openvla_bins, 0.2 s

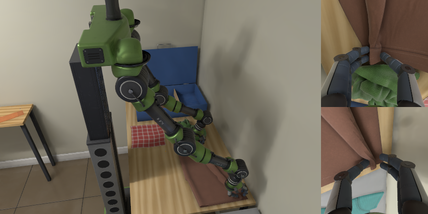R 450 493 1273, 49 66 57, 85 -49 -18, 23, tips 0 -21 146, 12 19 147, -12 20 147. L 267 260 1601, 15 79 60, -98 22 -4, 24, tips 0 22 146, 12 -20 147, -12 -19 147. Base. Camera 1963, -1 -81 -59

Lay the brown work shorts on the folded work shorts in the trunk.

131 127 127 128 128 128 60 128 127 128 128 129 128 128 129 128 131 128 128 128 128 128 66 128 129 128 128 126 128 128 126 128 128 128 128
